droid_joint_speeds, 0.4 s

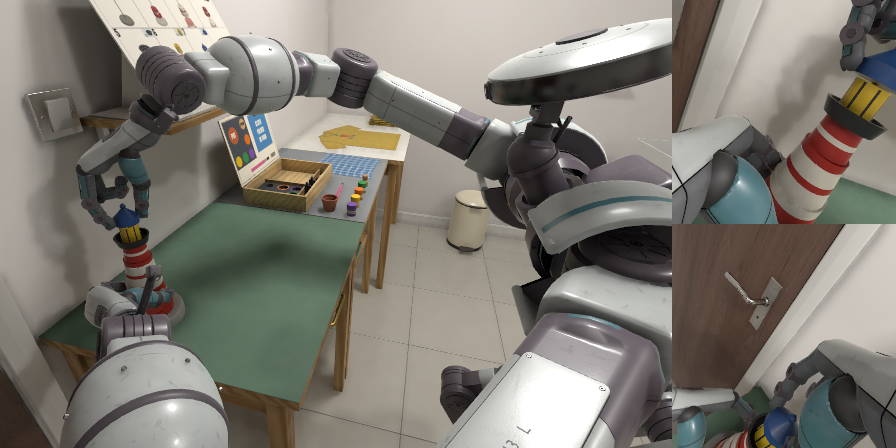R joints 145 15 -96 81 85 -64 42, 851 151 1047, -1 -1 -100, 88 47 -1, 11, tips 5 38 154, 38 83 155, 9 55 87. L joints 120 60 -99 103 64 -11 91, 850 161 870, 15 -85 -50, -99 -17 -2, 65, tips 25 -15 153, 31 -98 154, 6 -103 154. Torso joints 284. Base. Camera 358 620 1359, 19 -85 -49, -97 -23 3

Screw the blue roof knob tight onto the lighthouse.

[0.00, 0.00, 0.00, 0.00, 0.00, 0.00, 0.00, 0.97, 0.020, -0.001, -0.002, -0.019, 0.002, 0.002, 0.000, 0.000, 0.000, 0.00, 0.00, 0.00, 0.00, 0.00, 0.00, 0.00, 0.58, 0.000, 0.000, 0.000, 0.000, 0.000, 0.000, 0.000, 0.000, 0.000, 0.000, 0.000, 0.000, 0.000]
